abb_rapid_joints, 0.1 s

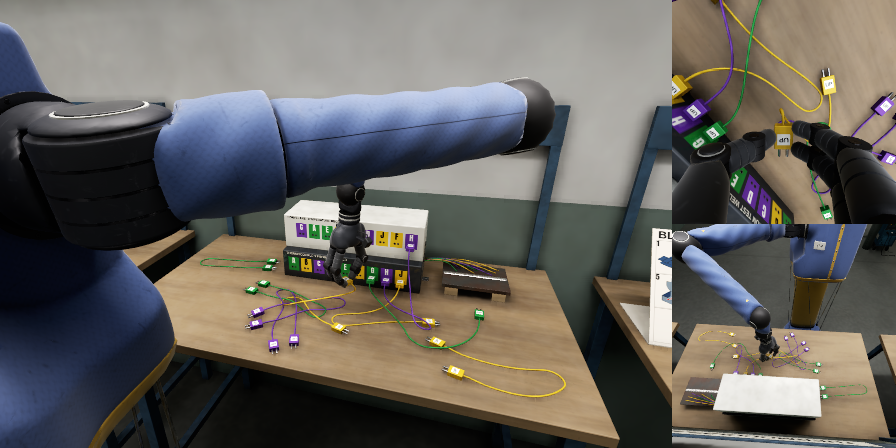R joints 96 51 -112 110 -70 -2 4, 696 -309 108, 1 5 -100, -81 59 3, 19, tips 0 -21 176, 15 19 178, -15 20 178. Torso joints 819. Base. Camera -222 -562 667, 88 27 -38, 29 -96 -2
MoveAbsJ [95.7,51.3,-111.6,110.2,-70.0,-1.5,3.7], vmax, fine, tool0;
g_MoveTo 18.8;
Set_thumb [0.0,-21.4,176.0];
Set_index [15.2,19.2,177.8];
Set_middle [-15.2,20.5,177.5];
Set_torso [819.2];
Set_base [0.0,0.0,0.0];

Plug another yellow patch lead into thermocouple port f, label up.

MoveAbsJ [93.4,50.6,-109.1,107.2,-70.6,-3.0,24.3], vmax, fine, tool0;
g_MoveTo 3.8;
Set_thumb [0.0,0.6,166.9];
Set_index [15.2,1.2,170.8];
Set_middle [-15.2,2.7,170.9];
Set_base [0.1,0.0,0.0];
